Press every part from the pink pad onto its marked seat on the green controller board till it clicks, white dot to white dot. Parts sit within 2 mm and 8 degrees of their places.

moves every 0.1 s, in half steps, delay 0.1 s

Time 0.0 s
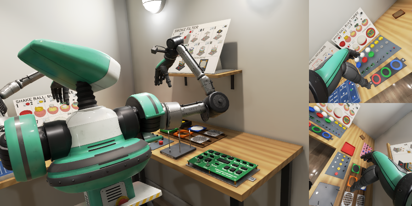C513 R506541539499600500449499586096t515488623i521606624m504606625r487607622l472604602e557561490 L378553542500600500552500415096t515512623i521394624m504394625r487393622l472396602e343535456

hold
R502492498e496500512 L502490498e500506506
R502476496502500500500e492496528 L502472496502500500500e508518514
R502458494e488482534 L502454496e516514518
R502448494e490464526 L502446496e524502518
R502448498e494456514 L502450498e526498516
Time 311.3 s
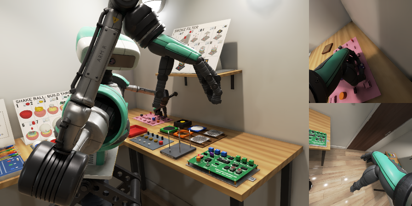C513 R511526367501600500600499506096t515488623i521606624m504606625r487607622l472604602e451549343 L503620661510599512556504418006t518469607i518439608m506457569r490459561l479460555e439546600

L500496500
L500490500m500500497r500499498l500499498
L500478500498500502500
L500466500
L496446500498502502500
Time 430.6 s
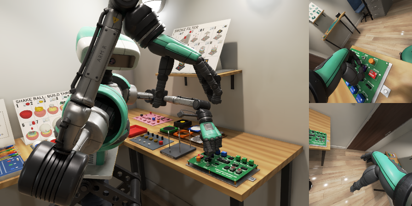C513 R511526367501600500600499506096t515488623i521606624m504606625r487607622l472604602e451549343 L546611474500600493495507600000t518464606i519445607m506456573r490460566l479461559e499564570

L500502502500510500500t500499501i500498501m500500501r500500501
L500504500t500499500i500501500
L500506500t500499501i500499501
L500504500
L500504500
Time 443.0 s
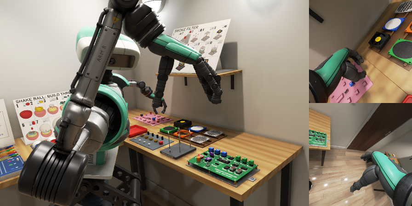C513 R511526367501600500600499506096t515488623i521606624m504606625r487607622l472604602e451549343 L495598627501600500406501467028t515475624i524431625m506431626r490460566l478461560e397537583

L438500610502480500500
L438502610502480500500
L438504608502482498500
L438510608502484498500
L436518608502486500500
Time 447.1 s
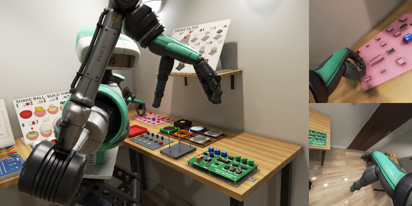C513 R511526367501600500600499506096t515488623i521606624m504606625r487607622l472604602e451549343 L462615683503600503417504445016t515470624i524439625m506439626r490460564l479461558e412552593

Lm500504499r500499498
Lr500499498l500499498
hold
hold
L500496500
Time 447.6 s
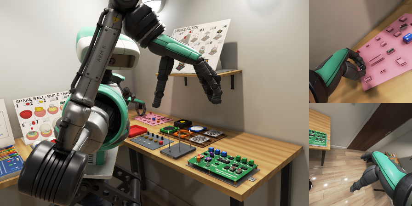C513 R511526367501600500600499506096t515488623i521606624m504606625r487607622l472604602e451549343 L462615683503600503417504444016t515470624i524439625m507439626r490459561l479460555e412552593

L500490500
L500480500
L500466496
L508448480
L518434462
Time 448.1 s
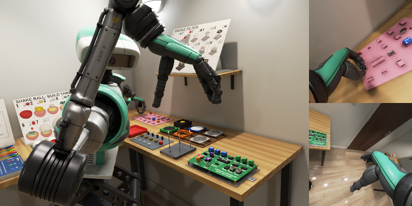C513 R511526367501600500600499506096t515488623i521606624m504606625r487607622l472604602e451549343 L462610682503600503417504444016t515470624i524440625m507439626r490459561l479460555e411551593

L534436434500506500500
L546446412500510500500t500495499m499504498r500499499
L552450404498510498500t500494499l500500499e454472464
L552450400498510498500r499499498e462476468
L554460396498510500500e470478472
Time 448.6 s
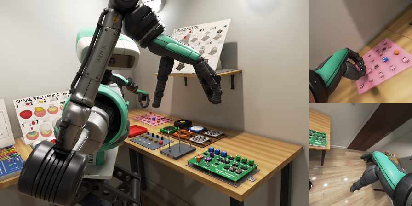C513 R511526367500600500600500506096t515488623i521606624m504606625r487607622l472604602e451549343 L474592659504600503413505450016t515470625i524440625m506440625r490458560l478460554e396540583

L558474392498512500500t500494498
L560492388498514500500
L562506386498514500500
L566508386498512498500
L568508386498512498500
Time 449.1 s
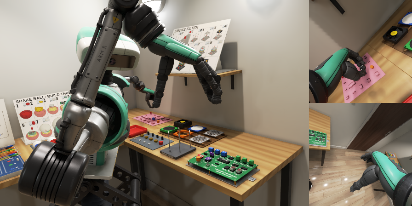C513 R511526367501600500600499506096t515488623i521606624m504606625r487607622l472604602e451549343 L491590628504600503408505461016t515470624i524440625m506440625r490458559l478460554e393534579

L572504390498510500500e520486516
L578502394498506500500e534490528
L584500400e548496540
L588498404e564504548
L588494404500496500500e576514554
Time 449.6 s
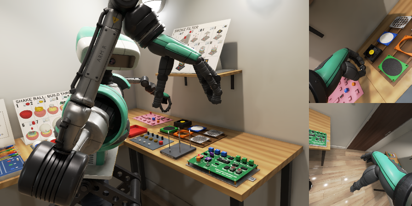C513 R511526367501600500600499506096t515488623i521606624m504606625r487607622l472604602e451549343 L510590602504600502406505465016t515470624i524440625m506440625r490458559l478460554e400531585

L584494402500490500500
L578488400500484498500
L570490396498480498500
L562488390500476498500
L554488386500472500500
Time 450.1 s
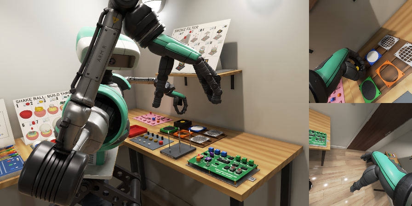C513 R511526367501600500600499506096t515488623i521606624m504606625r487607622l472604602e451549343 L533588571504600503413505451016t515470624i524440625m506440625r490458559l478460554e434540600

L545488380500470500500
L537488376500470500500e678556475
L531488374500470500500
L529488374500472502500e666524429
L527492376500478502500e644474417
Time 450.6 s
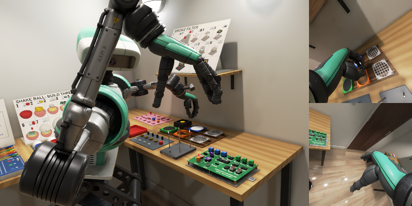C513 R512526367501600500600500506096t515488623i521606624m504606625r487607622l472604602e451549343 L542585540504600503428505431016t515470624i524440625m506440625r490458559l478460554e471552595

L527492380500482502500e618430417
L525492382500488500500e598418408
L523494378500492500500e584422396
L517506378500498502500t499494499l501500499e568430392
L511518380500506502500e550434392
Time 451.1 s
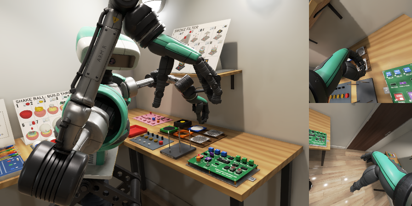C513 R511526367501600500600499506096t515488623i521606624m504606625r487607622l472604602e451549343 L548584507503600504438505422015t515470624i524440625m506440625r490458559l478460554e503537569

L507534382498512500500e534436394
L506548388498516500500e528462392
L510556392498522500500e526504408
L514560396498526500500e524530414
L510562418498520500500e518538430
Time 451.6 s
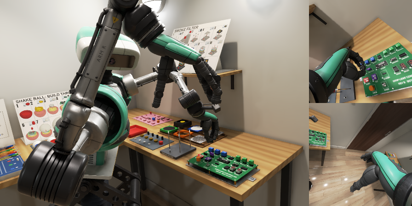C513 R511526367501600500600499506096t515488623i521606624m504606625r487607622l472604602e451549343 L551597473503600505426505433016t515470624i524440625m506439625r490458559l479460553e514528535

L504562444498510500500e512540452
L500550470e508538472
L498536490e504528496
L498520500498502500500e502518504
hold
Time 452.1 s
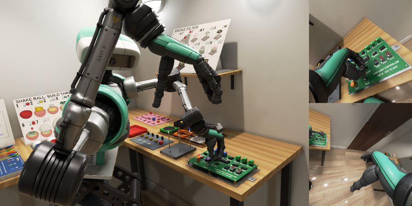C513 R511526367501600500600499506096t515488623i521606624m504606625r487607622l472604602e451549343 L552608466503600504423505436016t515470624i524440625m506439625r490458559l479460553e516535527

hold
hold
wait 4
L506502500496500504500
L510504498494500506500
L506506498
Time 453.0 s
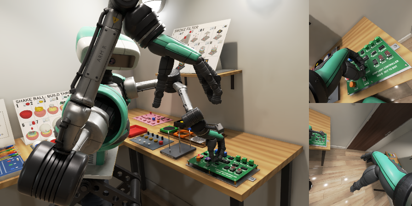C513 R511526367501600500600499506096t515488623i521606624m504606625r487607622l472604602e451549343 L552609465501600501423501437016t515470624i524440625m506439625r490458559l479460553e516537528

L502506500498500502500
L500506500
L498506500
L498506500
hold
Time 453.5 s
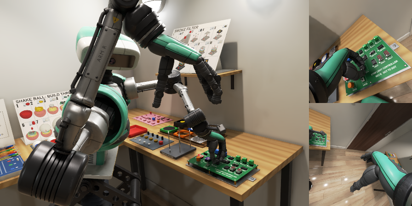C513 R511526367501600500600499506096t515488623i521606624m504606625r487607622l472604602e451549343 L553611465500600501423500437015t514470624i524440625m506439625r490458559l479460553e516538529

L500502500
hold
hold
L498504500t501491498i499503500m500506498
L498506500t502482494i498508498m500510495
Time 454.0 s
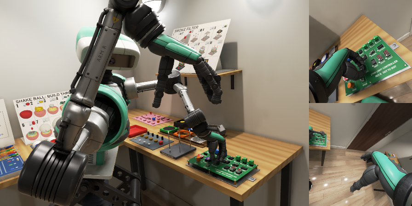C513 R511526367501600500600499506096t515488623i521606624m504606625r487607622l472604602e451549343 L553611465500600501423500437015t514470624i524440625m506439625r490458559l479460553e516538528

L498508500t503472489i498513496m500515493r500500499
L498512502t503470488i498514495m499517492r500499498l500499499
L498516502t503471488
L498518502r500499498l500499498
L498520502
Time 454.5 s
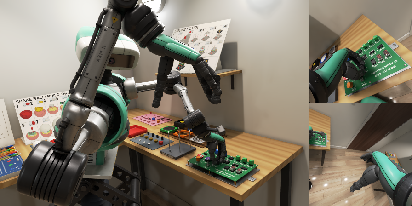C513 R511526367501600500600499506096t515488623i521606624m504606625r487607622l472604602e451549343 L553612465501600500423501437012t515468624i524441625m504440625r490458557l478459552e516539528

L498522502
Li497513495m501514494
hold
hold
L500510502t502485495i499507498m500508497
L500500500t500499500i501500500m499500500
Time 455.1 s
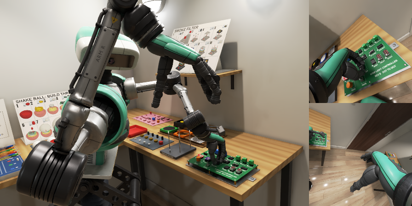C513 R511526367501600500600499506096t515488623i521606624m504606625r487607622l472604602e451549343 L552612465500600500423501437013t515468624i524440625m505440625r490457556l478458551e516539528

L500500500t500501500i500499500m499500500
L500500500t500501500i500499500m500499500
Lt500501500i499498500m500498500
Lt500502500i500497500m500497500
Lt500505500i500493500m501495500r500501502l501502502
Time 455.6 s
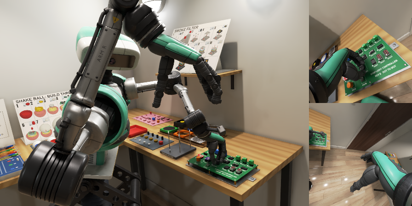C513 R511526367501600500600499506096t515488623i521606624m504606625r487607622l472604602e451549343 L552612465500600501423500437018t515470624i524438625m504437625r490457556l478458551e516539528

Lt500504500i500495500r500502506l501503503
Lt500502500l500501504
Lm501499500l500501503
L500494500r500500502
L500488500r500500502l501500502
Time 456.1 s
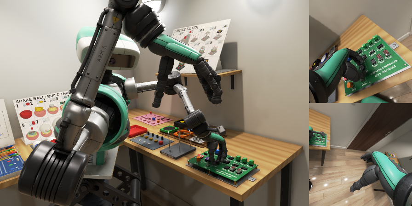C513 R511526367501600500600499506096t515488623i521606624m504606625r487607622l472604602e451549343 L553612465500600501423500437027t514474624i524432625m506432625r490459562l478461556e516539528

L500476502r500500502l501500502
L500466502r500500502
L500456500r500500502l500500502e496472504
L500454500
L500462500
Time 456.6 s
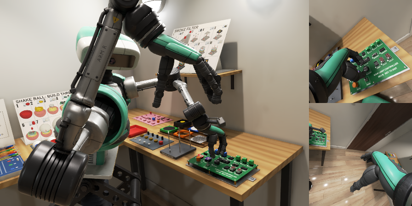C513 R511526367501600500600499506096t515488623i521606624m504606625r487607622l472604602e451549343 L553603465500600500423500437027t514474624i524432625m506432625r490459565l479461558e516535530

L498476500
L500486500
hold
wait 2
Lt500501501i499498501
Lt500509502i498489502m499508494
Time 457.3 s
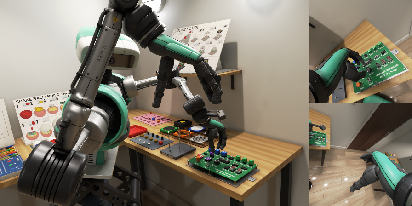C513 R511526367501600500600499506096t515488623i521606624m504606625r487607622l472604602e450549343 L553599465500600501423500437027t514475624i524432626m506432625r490459566l478461559e515532530

Lt500522502i496476502m499519478
Lt501531499i495470498m500521463
Lt501527497i495475496m500511462
Li495486496m501504475
Lt500507498
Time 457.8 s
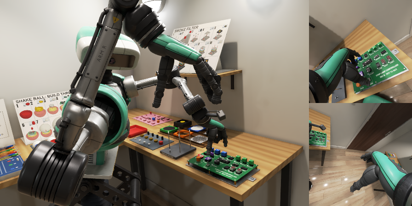C513 R511526367501600500600499506096t515488623i521606624m504606625r487607622l472604602e450549343 L553599465500600501423500437067t515508624i518397625m506455582r490459566l478461559e515532530

Lm501501495
hold
Lt500494501i500507502
L500494514500504500500t500489501i500513502
L500484534500510500500t500485501i500516501
L500470564500516500500t500487500i500512500
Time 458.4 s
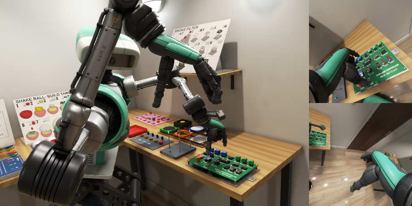C513 R511526367501600500600499506096t515488623i521606624m504606625r487607622l472604602e450549343 L553598466500600501422500437062t515506624i515402625m507456574r490459566l478461559e515532532

L500460590500524500500t500488500i500511500e470468608
L498454608498530500500t500487500i500512500e451468626
L496452614498530500500t500487500i500512500e435478634
L493456618500532498500t500489500i500512500e419490632
L491470622500534500500t500491500i500510500e403510628
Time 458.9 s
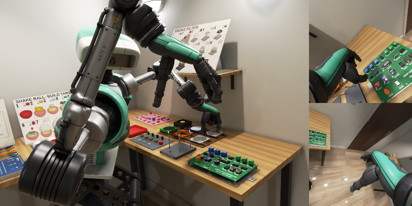C513 R511526367501600500600499506096t515488623i521606624m504606625r487607622l472604602e451549343 L553587494501600499409500460027t515483624i515425625m507456574r490459566l478461559e500525568

L487480624500534500500t500492500i500505500e389522620
L477494624500534500500t500499499i500504499e376538607
L467498622500534500500t501491498i501513497m500500498r500500498l500500499e364546591
L455500620500532500500t500498500i500501500m499500500r500501500l500500501e352556573
L448498616498532498500t500492499i500506499m499500500r500500499l501500500
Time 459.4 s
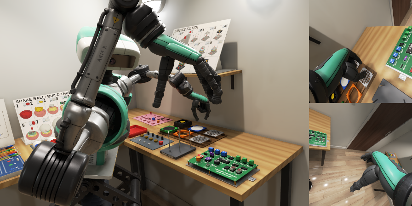C513 R512526367500600500600500506096t515488623i521606624m504606625r487607622l472604602e451549343 L547583527501600499400501491009t516472623i516439624m507456573r490459565l478461559e466536596

L444500614500534500500t499502501i499494501m500500501r500500501l501500501
L436500610500532500500
L428500604500530500500e364566489
L418500596500530500500
L410500590500530500500
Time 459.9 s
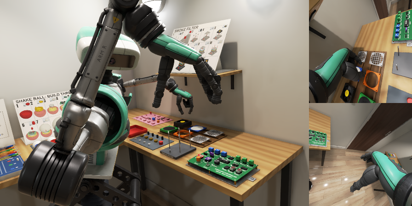C513 R511526367501600500600500506096t515488623i521606624m504606625r487607622l472604602e451549343 L532583555502600498402502518012t515473624i515434625m506456574r490460566l479461560e433550600

L406498588500530500500
L406500588500530500500e420552452
L406500588502528502500e440544456
L406500588502528502500e454532462
L408502592500528502500e470522472
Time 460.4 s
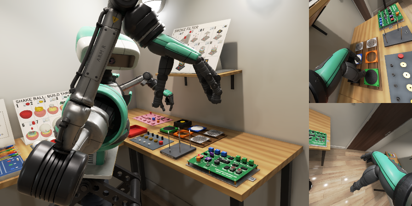C513 R511526367501600500600499506096t515488623i521606624m504606625r487607622l472604602e451549343 L504583581503600497411504546013t515473624i515433625m506456574r490460566l479461560e404566586

L414500594500528502500e484512484
L428510600500526502500
L446522606500526502500
L476540608500526502500e538486532
L504556608500526502500
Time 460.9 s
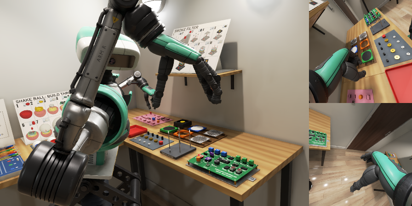C513 R511526367501600500600499506096t515488623i521606624m504606625r487607622l472604602e451549343 L485587608504600495425506566013t515473624i515433625m506456574r490460566l479461560e405567586

L526566606502526502500
L536568602502524502500
L536564586502520500500
L530558566502516500500
L518546540
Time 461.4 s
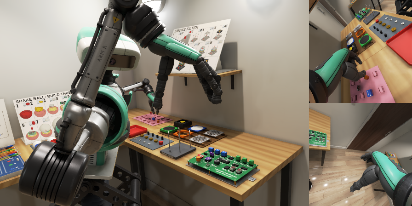C513 R512526367501600500600499506096t515488623i521606624m504606625r487607622l472604602e451549343 L492605633504600493441508581013t515473624i515433625m506456574r490460566l479461560e427557598

L506532516
L500518504
L500506502502502500500
hold
hold
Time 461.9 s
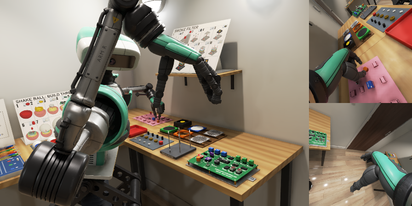C513 R511526367501600500600499506096t515488623i521606624m504606625r487607622l472604602e451549343 L494611637503600494444507582013t515473624i515433625m506456574r490460566l479461560e430555599

L500498500
hold
hold
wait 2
L500508500
L498518498500498500500
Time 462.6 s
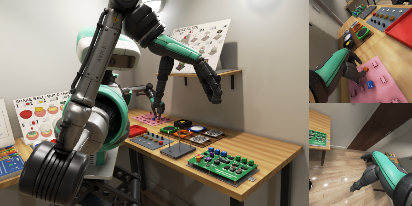C513 R511526367501600500600499506096t515488623i521606624m504606625r487607622l472604602e451549343 L494611637503600494444506582013t515473624i515433625m506456574r490460566l479461560e430555599

L498520498
L500518500
L500514500
L500512500
L500508500
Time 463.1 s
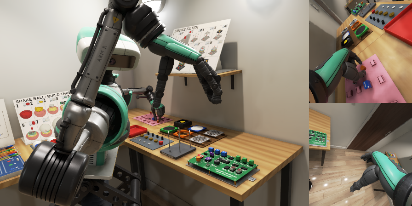C513 R511526367501600500600499506096t515488623i521606624m504606625r487607622l472604602e451549343 L493616637503600495443506582013t515473624i515433625m506456574r490460566l479461560e431556599

L500504500
L500502500
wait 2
Lt500497500i500501500
Lt500494500i500503500
Li500503500
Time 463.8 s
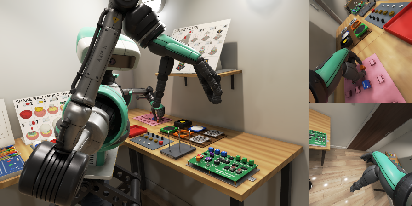C513 R511526367501600500600499506096t515488623i521606624m504606625r487607622l472604602e451549343 L494617637503600495443506582011t515471624i515434625m506456574r490460566l479461560e431556599

Lt500495500i500504500
Lt500496500i500504500
Lt501500500i500499500
Lt501496499i501503499m500500499r500500499l500500499
Li501504499m500500497r500500497l500500498
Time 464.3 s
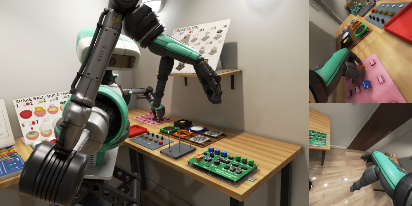C513 R511526367501600500600499506096t515488623i521606624m504606625r487607622l472604602e451549343 L494617637503600495443506582006t515467625i515436625m506456574r490460566l479461560e431556599

Lt500495499i501505499l500500497
Li500505499m500500497r500500497
Lm500500497r500500497l501499498
Lt500495498m500500497l501499498
Lm500500497r500499498l500499498
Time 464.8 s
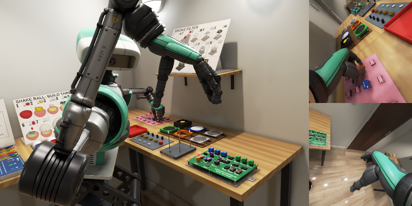C513 R511526367501600500600499506096t515488623i521606624m504606625r487607622l472604602e451549343 L494617637503600495443506582004t515466625i515437625m507456570r490460562l479461556e431556599

Li501505499
L500496500r500499498l500499499
L500490500
L500478500
L498466498e492504498
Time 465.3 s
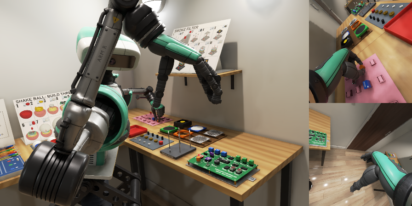C513 R511526367501600500600499506096t515488623i521606624m504606625r487607622l472604602e451549343 L493616637503600495443506582004t515466624i516437625m507456567r490458559l479459554e430556599

L494446486e478514494
L486428470
L474426446500496500500
L464430424500492502500
L462430410498492502500
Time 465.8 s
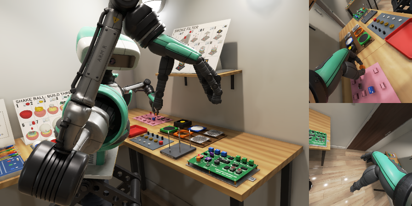C513 R512526367501600500600499506096t515488623i521606624m504606625r487607622l472604602e451549343 L491601630504600495442506581004t515466624i516438625m507456567r490458559l479459554e421560596

L466432404498492500500e436530460
L480442396498494500500e450526464
L500456390498494500500e464522470
L526474386496494500500e478516480
L546490384496496500500e494508492
